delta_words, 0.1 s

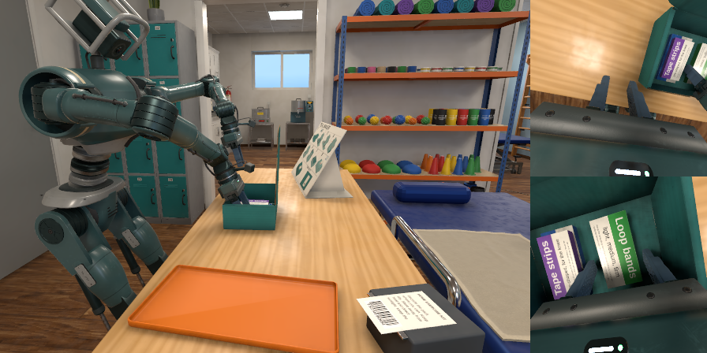R -62 361 936, 43 90 -4, -9 0 -100, 75. L -97 245 1175, 26 97 -2, -8 0 -100, 30. Base. Camera 386, 0 25 97, 100 1 0

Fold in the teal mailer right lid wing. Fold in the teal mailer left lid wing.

R up 12 L right 7 up 3 away 2 cw 3 B500500500
